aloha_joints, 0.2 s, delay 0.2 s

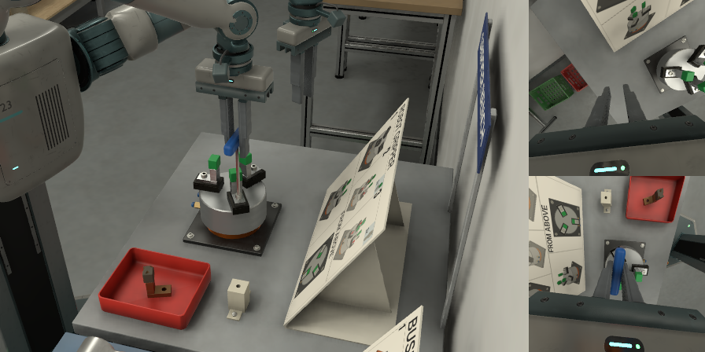R joints 144 -15 -131 84 -21 63 135, 507 156 233, 1 -1 -100, -97 -24 -1, 17. L joints 118 67 -95 111 107 -105 -140, 496 417 227, 0 0 -100, -9 -100 0, 28. Torso joints 635. Base. Camera 1092 -637 877, -45 68 -58, 84 55 0
[2.060, 1.174, -1.661, 1.939, 1.875, -1.836, -2.439, 0.22, 2.520, -0.259, -2.279, 1.470, -0.368, 1.094, 2.354, 0.14, 0.635, 0.000, 0.000, 0.000]

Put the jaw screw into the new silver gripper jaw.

[2.062, 1.174, -1.661, 1.939, 1.876, -1.837, -2.439, 0.22, 2.356, -0.143, -2.034, 1.452, -0.673, 1.235, 1.832, 0.00, 0.635, 0.000, 0.000, 0.000]
